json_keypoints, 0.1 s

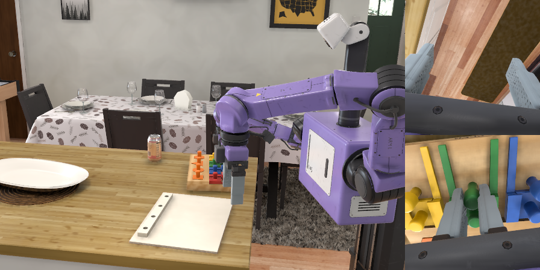R 306 -637 68, 0 0 -100, 6 100 0, 19. L 441 225 304, 0 0 -100, 0 100 0, 94. Base. Camera 659 1235 757, -13 -95 -29, -99 13 2
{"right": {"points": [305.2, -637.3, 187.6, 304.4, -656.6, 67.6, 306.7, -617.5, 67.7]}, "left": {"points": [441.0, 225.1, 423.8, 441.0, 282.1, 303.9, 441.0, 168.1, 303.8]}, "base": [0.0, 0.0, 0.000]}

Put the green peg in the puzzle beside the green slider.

{"right": {"points": [305.0, -637.3, 181.9, 304.8, -647.3, 61.9, 306.0, -627.3, 61.9]}, "left": {"points": [440.9, 225.3, 423.8, 440.9, 282.3, 303.8, 441.0, 168.3, 303.8]}, "base": [-0.1, 0.0, 0.000]}
